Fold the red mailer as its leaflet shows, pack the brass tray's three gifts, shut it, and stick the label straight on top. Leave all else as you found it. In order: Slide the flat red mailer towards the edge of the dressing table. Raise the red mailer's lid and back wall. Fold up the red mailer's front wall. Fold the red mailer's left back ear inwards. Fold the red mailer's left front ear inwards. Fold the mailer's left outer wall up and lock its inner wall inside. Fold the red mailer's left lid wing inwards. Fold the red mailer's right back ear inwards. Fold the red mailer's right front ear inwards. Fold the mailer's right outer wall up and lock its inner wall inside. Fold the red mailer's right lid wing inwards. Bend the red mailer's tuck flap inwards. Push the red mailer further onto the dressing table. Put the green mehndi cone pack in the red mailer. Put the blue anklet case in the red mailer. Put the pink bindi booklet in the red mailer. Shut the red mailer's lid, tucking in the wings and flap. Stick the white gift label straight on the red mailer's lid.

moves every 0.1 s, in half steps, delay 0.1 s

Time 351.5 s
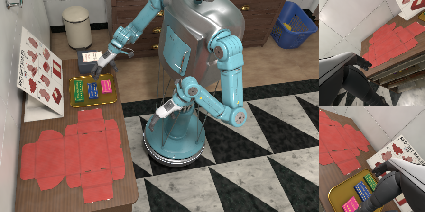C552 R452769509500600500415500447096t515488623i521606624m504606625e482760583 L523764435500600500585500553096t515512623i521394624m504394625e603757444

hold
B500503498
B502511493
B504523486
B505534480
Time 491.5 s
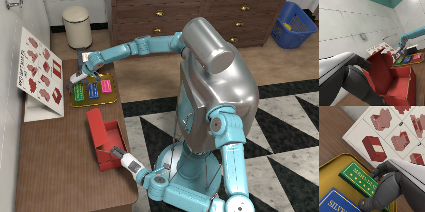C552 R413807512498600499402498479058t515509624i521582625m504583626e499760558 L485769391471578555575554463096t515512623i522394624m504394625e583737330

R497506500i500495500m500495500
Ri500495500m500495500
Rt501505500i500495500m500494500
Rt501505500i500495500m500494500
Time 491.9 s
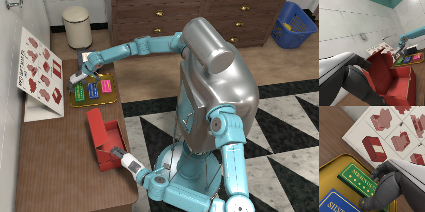C552 R413807512498600499402498479050t514512624i521576625m504577626e498760558 L485769391471578555575554463096t515512623i522394624m504394625e583737330

Rt501505500i500495500m500494500
Rt500501500i500498500m500500499
R500504500t501505500m500499499
R500496500t501510500i500496499m500498499
R500484500t501513499i500494499m500496499
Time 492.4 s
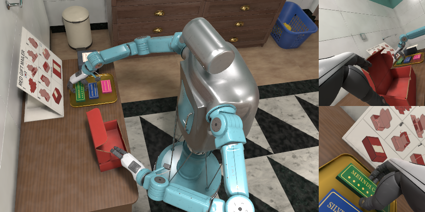C552 R413807512498600499402498479046t515512624i521572626m504573625e498760558 L485769391471578555575554463096t515512623i522394624m504394625e583737330

R499460501e494480511
R500446500t501512499i500492499m500494499 L500498500
R500460500
hold
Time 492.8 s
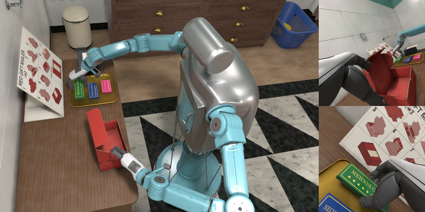C552 R413799512498600499402497479043t515514624i521572626m504572625e497757559 L485769391471578555575554463096t515512623i522394624m504394625e583737330

hold
R500500500
R504496496
R531476477500496500500
R560456458500494500500
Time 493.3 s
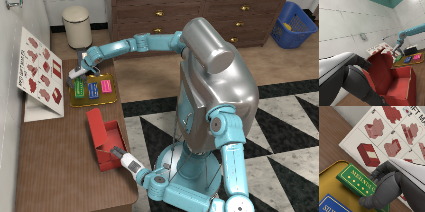C552 R413798511498600499402497479043t515514625i521572626m504572625e497756560 L485769391471578555575554463096t515512623i522394624m504394625e583737330

R576450446500494500500
R579458444500494500500
R581474441499494499500
R586486440500492497500
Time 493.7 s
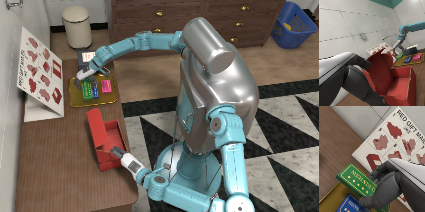C552 R428788501497600499403497474043t515514625i521572626m504572625e499756563 L485769391471578555575554463096t515512623i522394624m504394625e583737330

R589490437500492497500
R587490435500492500500
R586492437500492500500
R583492437e487516466
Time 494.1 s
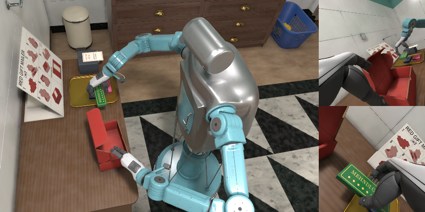C552 R446786488497600499405497469043t515514625i521572626m504572625e500759561 L485769391471578555575554463096t515512623i522394624m504394625e583737330

R565496423500496497500t500512498m500496499e475518441
R546500405e469522417
R536502398
R534500398500500500500
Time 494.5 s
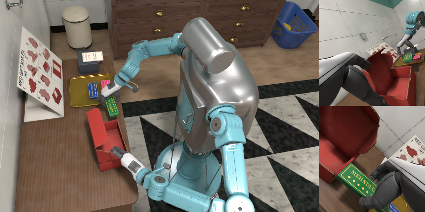C552 R461785472498600499406498466043t515514624i521572626m504572626e495763548 L485769391471578555575554463096t515512623i522394624m504394625e583737330

R532500399
R526502399
R510504396e488492402
R495506395e481470412
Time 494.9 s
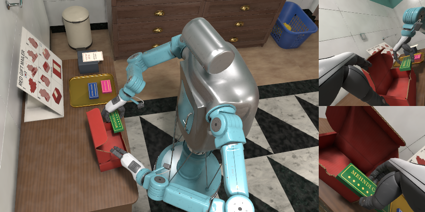C552 R467785450498600499406498466043t515514624i521572626m504572626e492766526 L485769391471578555575554463096t515512623i522394624m504394625e583737330

R483516399e486470420
R476530410e500484429
R485540446
R494542481
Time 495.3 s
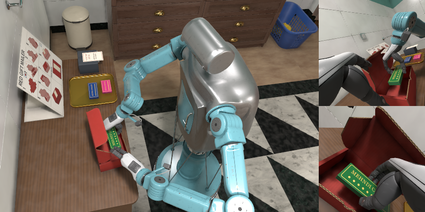C552 R465789428498600500406498466043t515514624i521572626m504572626e490761508 L485769391471578555575554463096t515512623i522394624m504394625e583737330

R497546500
R499546501
R499546499
R499542499
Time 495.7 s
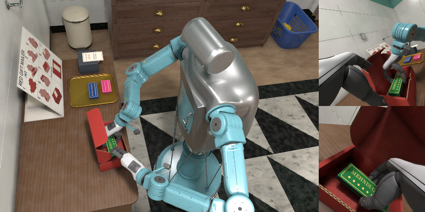C552 R464798426498600499406498466043t515514624i521572626m504572626e492765507 L485769391471578555575554463096t515512623i522394624m504394625e583737330

R500530500
R501520501
R500516500
R500512500
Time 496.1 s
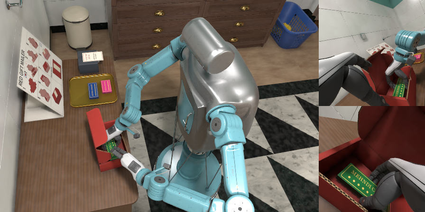C552 R464805425498600499406498466043t515514624i521572626m504572626e494768507 L485769391471578555575554463096t515512623i522394624m504394625e583737330

R500506500
R500502500
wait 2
Rt500506500i500496499m500498500
Rt500499500i500499500m500499500
Ri500501500m500501500
Rt500499500i500502500m500502500
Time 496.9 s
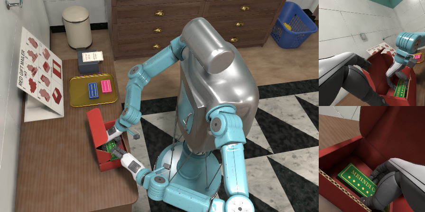C552 R464807425498600499406498466045t515512624i522572626m504572626e495768507 L485769391471578555575554463096t515512623i522394624m504394625e583737330

Rt500499500i500503500m500503500
Rt500497500i500503500m500503500
Rt500492500i500511500m500510500
Rt500490500i500511500m500510500
Rt501490500m500508499
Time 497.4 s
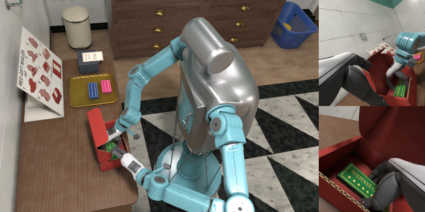C552 R464807425498600499406498466058t515508624i522581626m504580626e495768507 L485769391471578555575554463096t515512623i522394624m504394625e583737330

Rm500504499
hold
Rt500499500
Rm500499500
Rt500506500
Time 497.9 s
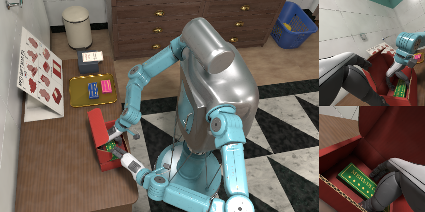C552 R464807425498600499406498466070t515501624i522586626m504586625e495768507 L485769391471578555575554463096t515512623i522394624m504394625e583737330

R500492500
R500478500t500506500
R501454501i499499499m500499500e486480499
R503428506t500506500i499495499m500498500e479470498
R506420519t500502500i499500500m500501500e480472508
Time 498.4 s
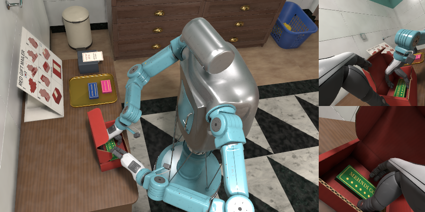C552 R464802426498600499406498466064t516507624i521585626m504585625e493766507 L485769391471578555575554463096t515512623i522394624m504394625e583737330

R511430539i500502500m500501500e482482525
R515450560e487492545
R515472578e492502565
R512486587e500506579
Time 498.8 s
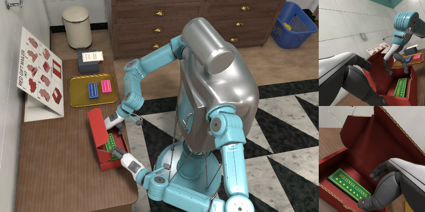C552 R467787433498600499406497466061t516509624i521585625m504585625e489762513 L485769391471578555575554463096t515512623i522394624m504394625e583737330

R509496592e507508587
R497500593e511502591
R480504593e513496594
R465504592e516488594
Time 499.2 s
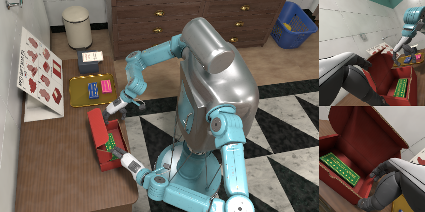C552 R468786453498600499406497466062t516509624i521586625m504585625e490763531 L485769391471578555575554463096t515512623i522394624m504394625e583737330

R461504591e521484593
R457504589500502500500e522480586
R450504584500506500500e524478576
R444504584500506500500
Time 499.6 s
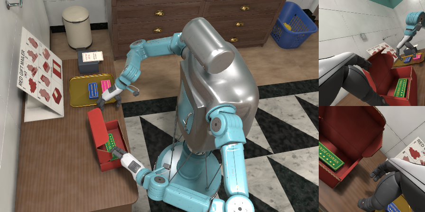C552 R460786472498600499406497467062t516509624i521586625m504585625e494760551 L485769391471578555575554463096t515512623i522394624m504394625e583737330

R443502583500506500500
R445502581500508500500
R445502581500508500500
R446510580500506500500
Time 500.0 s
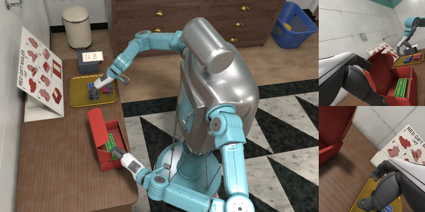C552 R448787490498600499404498471062t516509624i521586625m504585625e500755564 L485769391471578555575554463096t515512623i522394624m504394625e583737330

R448522579501506501500
R449534575501506501500
R453548570500506500500
R466542551500504500500
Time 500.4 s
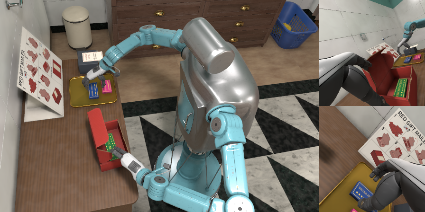C552 R436791507498600499403498476062t516509624i521586625m504585625e505752572 L485769391471578555575554463096t515512623i522394624m504394625e583737330

R483522526
hold
hold
hold
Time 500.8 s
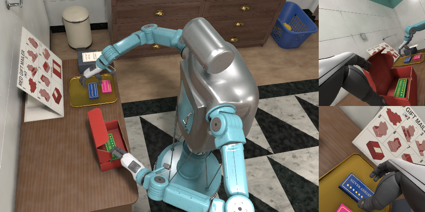C552 R432797514498600499403498477062t516509624i521586625m504585625e507752573 L485769391471578555575554463096t515512623i522394624m504394625e583737330

R500526497
R500548497500502500500e503512494
R501550499
R500536500
